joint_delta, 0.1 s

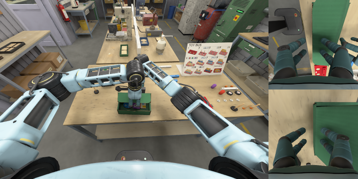R joints 62 0 -52 52 -132 101 41, 555 -40 973, -8 0 -100, -100 4 8, 38, tips 18 -27 131, 19 27 131, -19 27 131, -19 -28 131. L joints 80 18 -83 106 -101 96 83, 396 -4 1051, 4 0 -100, 100 -4 4, 38, tips 18 27 131, 19 -27 131, -19 -27 131, -19 27 131. Torso joints 801. Base. Head 0 52. Camera 131 0 1495, 62 0 -79, 0 -100 0

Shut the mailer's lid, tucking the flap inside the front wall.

R478515497543500507518501t500499500i500501500m500500500r500499500 L480516450591406471579501i500500500m500500500r500500500 B500500500 E500500
